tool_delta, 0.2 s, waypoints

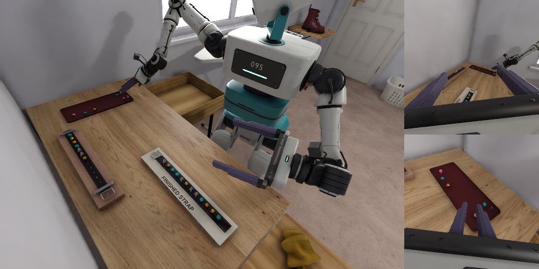R -374 603 970, -77 64 1, 2 0 100, 23. L 101 389 391, -88 7 46, 42 -33 85, 128. Base. Camera 692, 5 68 73, 100 -8 0

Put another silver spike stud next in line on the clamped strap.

R475534518494499504500 L500500500500500500500 B500500500
